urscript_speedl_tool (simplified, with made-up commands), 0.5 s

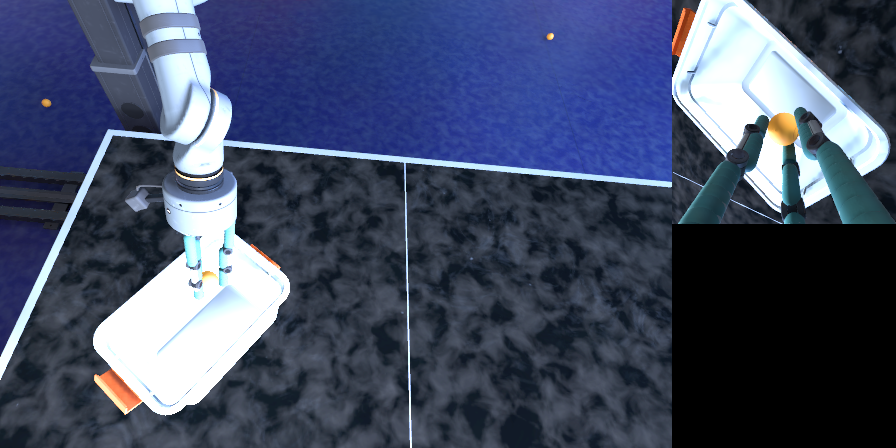R -178 665 278, -9 93 -36, -70 20 69, 38. Camera 1582, 5 86 51, 100 -6 0

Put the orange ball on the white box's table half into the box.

speedl(in_tool([0.001, 0.001, 0.194, 0.00, 0.00, 0.00]), a=5)
rq_move(189)
